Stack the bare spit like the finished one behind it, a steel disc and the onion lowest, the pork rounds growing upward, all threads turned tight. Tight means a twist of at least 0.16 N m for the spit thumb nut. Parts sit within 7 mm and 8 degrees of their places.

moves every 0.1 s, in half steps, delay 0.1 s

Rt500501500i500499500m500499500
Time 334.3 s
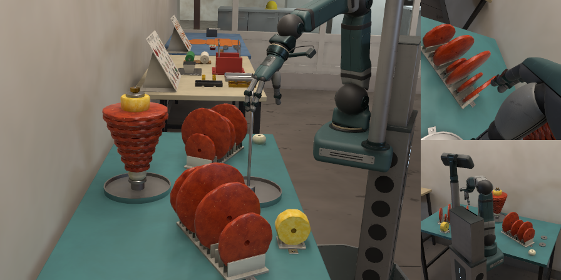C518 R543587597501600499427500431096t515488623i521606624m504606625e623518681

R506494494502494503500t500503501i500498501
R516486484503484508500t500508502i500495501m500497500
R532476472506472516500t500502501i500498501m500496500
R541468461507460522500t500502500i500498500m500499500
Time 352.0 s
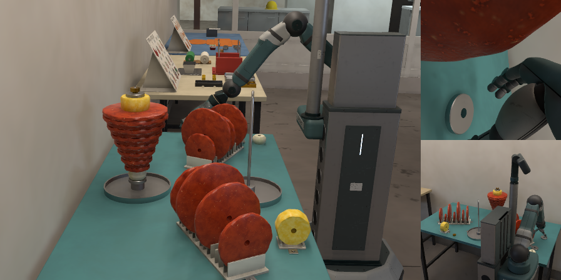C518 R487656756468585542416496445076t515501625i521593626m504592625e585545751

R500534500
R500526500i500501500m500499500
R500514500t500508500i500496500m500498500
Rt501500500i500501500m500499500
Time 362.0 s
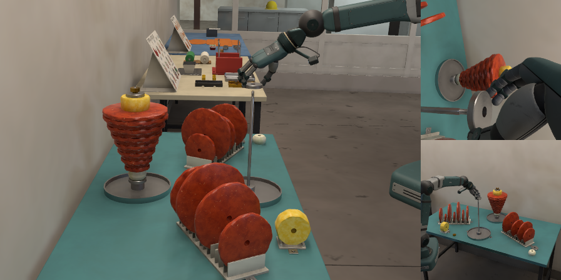C518 R536576619474585547409495458050t515515624i520582625m504577625e662521596

hold
R500500500
R501502502
R499506503
R499508503503498501500
R501510502
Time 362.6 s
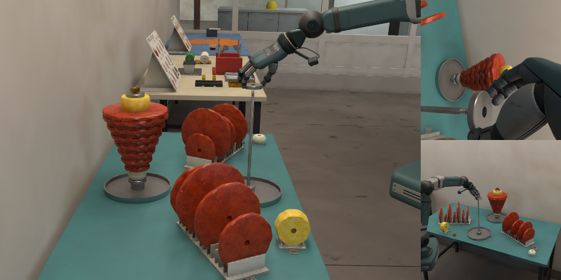C518 R536577619474585547409496458050t515515624i520582625m504577625e661521596

R501510502t499519497
R500508500
R500508500
R502508499
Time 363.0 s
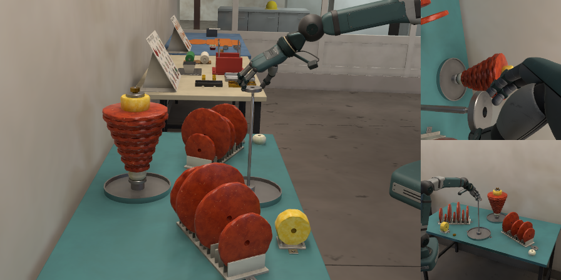C518 R536579620474584547410496457050t513515624i520582625m504577625e661521596

R502508499
R500508500
R500506500
hold
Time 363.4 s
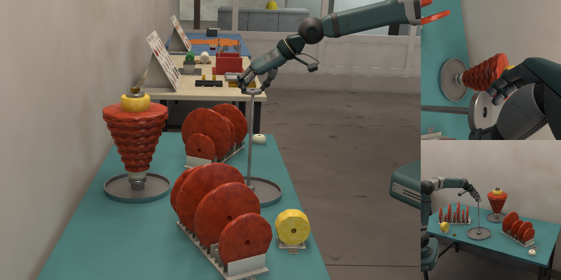C518 R536581619474584547410496457050t513515624i520582625m504577625e661521596

hold
hold
R500516500
R500538500t502519497
R500564500
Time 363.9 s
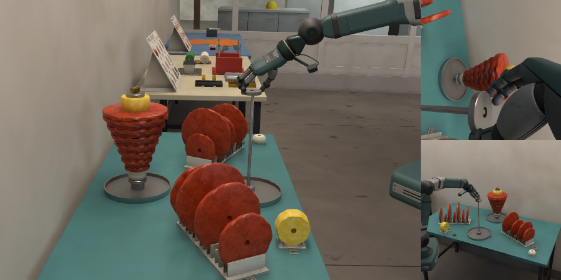C518 R536582619474584547410496457050t513515624i520582625m504577625e661521596

R500582500
R498602501
R500614500
R500622500
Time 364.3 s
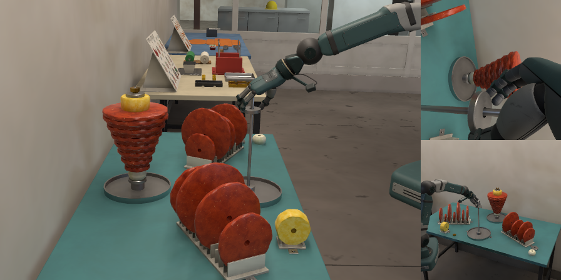C518 R536598620474584547410496457050t514514624i520581625m505577625e656523597

R500624500
R500624500
R500624500
R500624500
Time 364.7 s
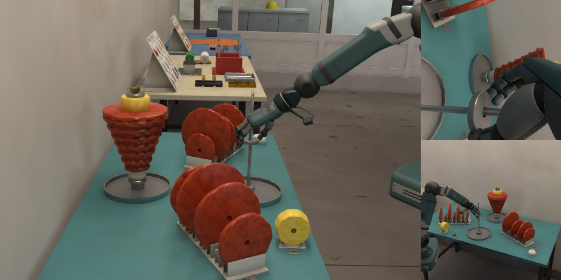C518 R536623620474584547410496457050t514514624i520581625m505577625e646527598

R500618500t502520497m500494499
R500600500
R502576499
R501554497
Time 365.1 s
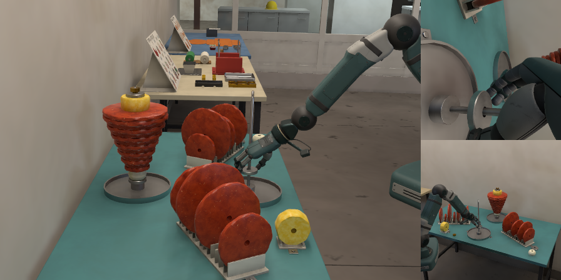C518 R536647620474584547410496458050t514515624i520581626m505577625e632536601

R499540498t501515498i500490499m500495499
R500520500t500505500i500497500m500498500
R500506500t500499500i500501500m500501500
Rt500497500i500503500m500503500
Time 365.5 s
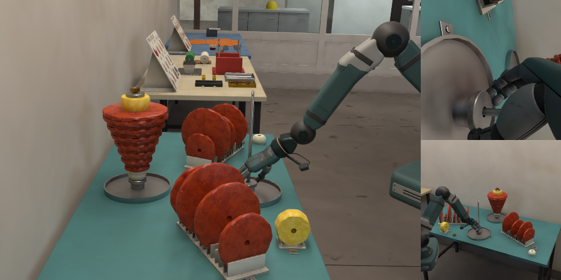C518 R536656620474584547410496457050t514514624i521582626m504577625e627540601

Rt500495500i500505500m500506500
Rt500490500i500511500m500512500
Rt501491500i500506500
Rt501495500i500502500
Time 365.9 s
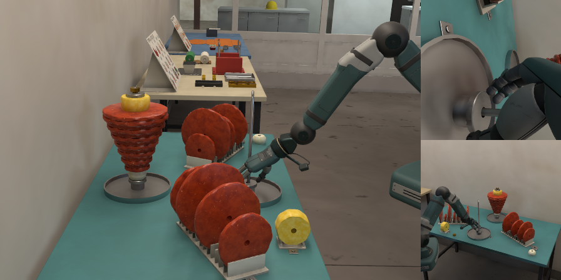C518 R536656620474584547410496457061t514509625i521588626m504583625e627540601

hold
hold
R512484482497500499500t500498500i501502500m500503500
R523466463496498501500t500495500i501504500m500505500
